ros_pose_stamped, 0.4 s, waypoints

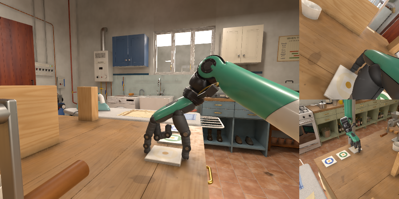R 518 138 19, 0 1 -100, 71 70 0, 64, tips 21 2 153, 21 118 155, 9 56 79. Camera 146 391 216, 88 -46 -10, -47 -88 1
pose: {position: {x: 0.5181, y: 0.1379, z: 0.0190}, orientation: {x: -0.385, y: -0.923, z: -0.002, w: 0.002}}
gripper: {position: 0.0644}
thumb: {thumb_x: 0.0210, thumb_y: 0.0022, thumb_z: 0.1534}
index: {index_x: 0.0212, index_y: 0.1179, index_z: 0.1551}
middle: {middle_x: 0.0089, middle_y: 0.0560, middle_z: 0.0788}

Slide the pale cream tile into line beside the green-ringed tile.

pose: {position: {x: 0.5172, y: 0.1366, z: 0.0306}, orientation: {x: -0.385, y: -0.923, z: -0.007, w: -0.001}}
gripper: {position: 0.0683}
thumb: {thumb_x: 0.0210, thumb_y: -0.0011, thumb_z: 0.1533}
index: {index_x: 0.0212, index_y: 0.1209, index_z: 0.1548}
middle: {middle_x: 0.0089, middle_y: 0.0561, middle_z: 0.0789}
